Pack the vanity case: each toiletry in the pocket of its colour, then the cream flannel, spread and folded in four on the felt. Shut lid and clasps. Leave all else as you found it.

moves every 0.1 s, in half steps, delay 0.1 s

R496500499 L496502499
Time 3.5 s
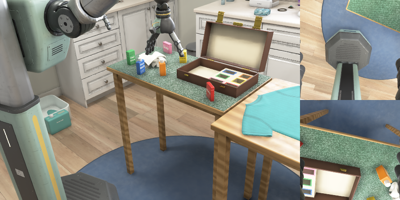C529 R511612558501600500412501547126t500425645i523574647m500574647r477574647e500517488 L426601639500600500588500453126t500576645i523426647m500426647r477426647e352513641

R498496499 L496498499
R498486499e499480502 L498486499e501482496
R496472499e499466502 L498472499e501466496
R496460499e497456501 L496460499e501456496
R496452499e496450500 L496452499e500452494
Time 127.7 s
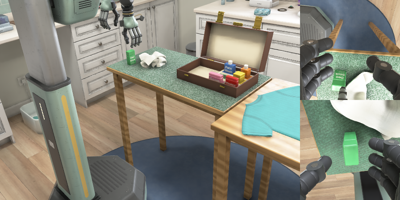C529 R467632658500600500565500424051t500465645i523534647m500534646r477534647e507525608 L437615692500600500571500570046t500533645i523469647m500468647r477469647e371517709

R500504496t500502500i500498500m500498500r500498500
R495514491t500505500i500495500m500495500r500495500
R492526488
R491536486t500505500i500495500m500495500r500495500
R492542488t500505500i500495500m500495500r500495500
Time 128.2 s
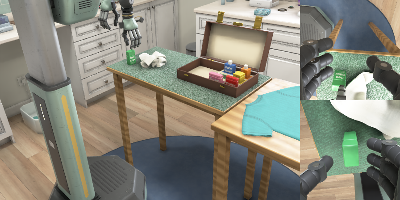C529 R466636657500600500565500424044t500468645i523530647m500530647r477530647e507529609 L437615692500600500571500570046t500533645i523469647m500468647r477469647e371517709

R495538491t500506500i500495500m500495500r500495500
R498530495t500506500i500495500m500495500r500495500
R499516497t500506500i500495500m500495500r500495500
Rt500506500i500495500m500495500r500495500
Rt500506500i500495500m500495500r500495500
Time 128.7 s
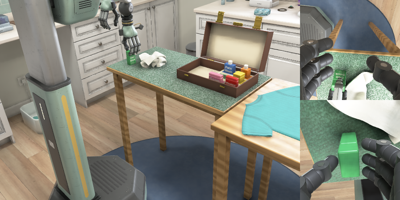C529 R465644656500600500565500424029t500476645i523523647m500523646r477523647e506533609 L437615692500600500571500570046t500533645i523469647m500468647r477469647e371517709

Rt500506500i500495500m500495500r500495500
Rt500501500i500495500m500495500r500494500
Rt500503498i500499499m500499499r500498499
Rt500508497i500497499m500498499r500497499
Rt500513495i500496498m500497498r500496498
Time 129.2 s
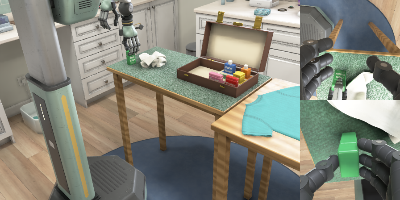C529 R465644655500600500565500424024t500478645i523519647m500520647r477519647e506533609 L437615692500600500571500570046t500533645i523469647m500468647r477469647e371517709

Rt500513496i500495498m500495499r500495498
Ri500494498r500494498
Rm500494498
Rt500510496
hold
R501502496
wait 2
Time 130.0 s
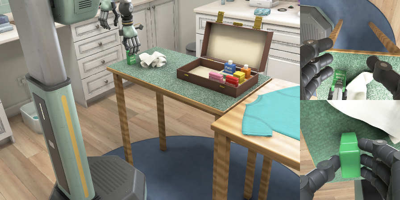C529 R465644655500600500565500424022t500480645i523520647m500520646r477520647e506533609 L437615692500600500571500570046t500533645i523469647m500468647r477469647e371517709

hold
R500482496
R501460496
R501432498
R504410495
R516400487500506500500
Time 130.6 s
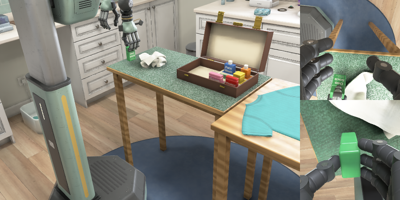C529 R465632655500600500565500424022t500480645i523520647m500520646r477520647e509524607 L437615692500600500571500570046t500533645i523469647m500468647r477469647e371517709

R535408473500512500500
R567442451500524500500e559452440
R595476430502538501500e577472417
R609496421502542501500
R611500422502542501500
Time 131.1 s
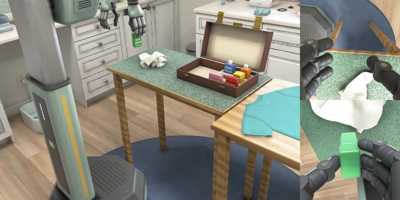C529 R482616643500600502546501411022t500480644i523520647m500520646r477520647e527514588 L437615692500600500571500570046t500533645i523469647m500468647r477469647e371517709

R609502423501542498500
R607502422501544498500
R607500422501544498500
R609500421501542498500e535494385
R609502423501540496500e524494391
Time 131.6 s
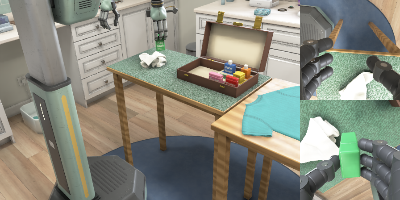C529 R512615622502600503506503400022t500480644i523520647m500520646r477520647e541515556 L437615692500600500571500570046t500533645i523469647m500468647r477469647e371517709

R609502423501542496500e516502395
R607502422501544498500e509504398
R609502421501544498500e502504404
R608500425501542496500e497506417
R607500427501542496500e494508424
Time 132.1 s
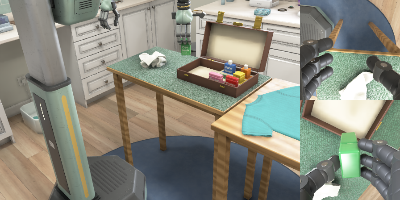C529 R543616599505600503466504406022t500480644i523520647m500520646r477520647e543517528 L437615692500600500571500570046t500533645i523469647m500468647r477469647e371518709

R605502426501542498500e492504441
R608504425499542497500
R598516434500538496500
R578534445500530496500
R548552466499520497500
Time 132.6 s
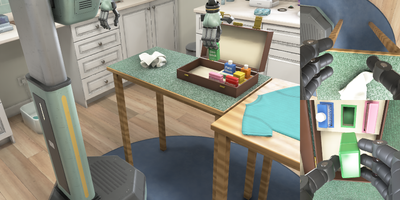C529 R571618579507600501434506426022t500480644i523520647m500520646r477520647e541521515 L437615692500600500571500570046t500533645i523469647m500468647r477469647e371518709

R519564486501508498500
R501558498501502498500
R496542499
R497520501
hold
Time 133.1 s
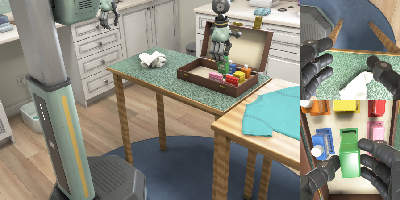C529 R575632576508600500429506430022t500480644i523520647m500520646r477520647e542526517 L437615692500600500571500570046t500533645i523469647m500468647r477469647e371518709

hold
hold
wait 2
R496500500
hold
R497500501
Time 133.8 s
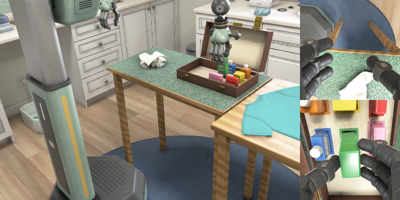C529 R575632576508600501429506430022t500480644i523520647m500520646r477520647e542526517 L437615692500600500571500570046t500533645i523469647m500468647r477469647e371518709

hold
hold
R496510499503500499500
R496518499505500498500t500510497
R497516497
R496510499
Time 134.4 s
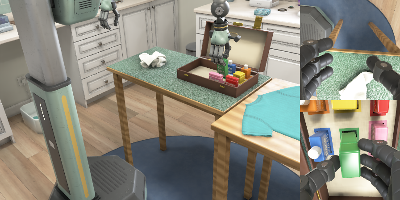C529 R575635576509600503429508430022t500480645i523520647m500520646r477520647e541527516 L437615692500600500571500570046t500533645i523469647m500468647r477469647e371518709

R494508498
R492506499
R494504500
R498506499499500502500
R504512500497500507500
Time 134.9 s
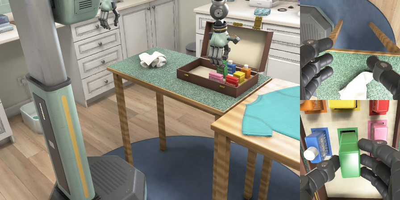C529 R574636576509600502429508430022t500480645i523519647m500520646r477520647e542528517 L437615692500600500571500570046t500533645i523469647m500468647r477469647e371518709

R508518501496500511500
R509522504496500511500
R507522503496500511500
R504518501499500508500
R502514501500500504500
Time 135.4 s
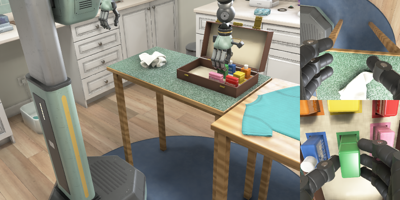C529 R577642577498600499429498430022t500480645i523519647m500520646r477519647e543531525 L437615692500600500571500570046t500533645i523469647m500468647r477469647e371518709

R500506500499500502500
hold
hold
hold
Rt500505499i500497499m500497499r500497499 L510508496500512500500
R498498499t500499500i500499500m500499500r500499500 L523516492500526500500
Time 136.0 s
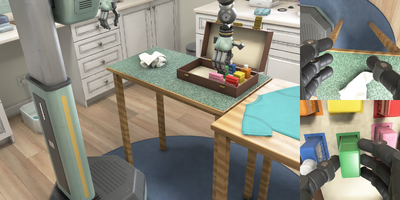C529 R577642577498600499429497430022t500479645i523519646m500520646r477519647e543531526 L437615692500600500572500569047t500533645i523469647m500468647r477469647e372518709

R501496498i500501500m500501500r500501500 L537522489500538500500
R501494498 L546526486500548500500
R496484500t500500499i500502500m500502500r500502500 L552528484501554498500
R490470504503496499500t500499500i500502500r500502500 L552530482501556498500e568498493
R467456517507486494500t500495500i500505500m500505500r500505500 L549530485500554500500
